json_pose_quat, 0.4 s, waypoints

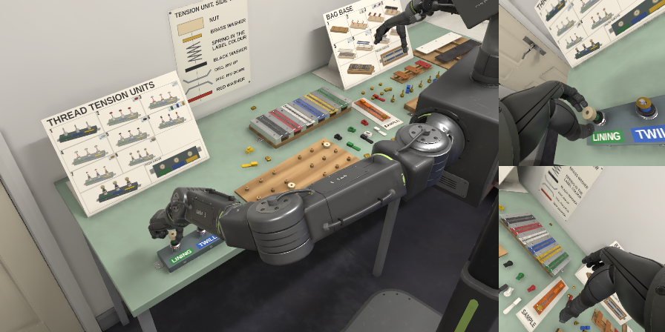R 441 -356 292, 0 0 -100, 100 0 0, 81, tips 13 -10 103, 18 89 104, 3 90 105, -11 90 102, -24 88 86. L 514 510 82, 0 0 -100, -96 -26 0, 29, tips 12 -18 104, 20 -60 105, 6 -60 105, -8 -34 55, -18 -33 50. Base. Camera -156 873 933, 54 -53 -65, -72 -69 -4
{"right": {"position": [0.441, -0.356, 0.292], "rotation": [0.001, -0.707, -0.707, 0.000], "gripper": 0.081, "thumb": [0.013, -0.010, 0.103], "index": [0.018, 0.089, 0.104], "middle": [0.003, 0.090, 0.105], "ring": [-0.011, 0.090, 0.102], "little": [-0.024, 0.088, 0.086]}, "left": {"position": [0.514, 0.510, 0.082], "rotation": [0.001, -0.795, 0.606, -0.001], "gripper": 0.029, "thumb": [0.012, -0.018, 0.104], "index": [0.020, -0.060, 0.105], "middle": [0.006, -0.060, 0.105], "ring": [-0.008, -0.034, 0.055], "little": [-0.018, -0.033, 0.050]}, "base": [0.000, 0.000, 0.000]}

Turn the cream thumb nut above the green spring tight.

{"right": {"position": [0.442, -0.358, 0.291]}, "left": {"position": [0.515, 0.502, 0.082], "rotation": [0.000, -0.794, 0.607, -0.001], "thumb": [0.013, -0.018, 0.105]}}
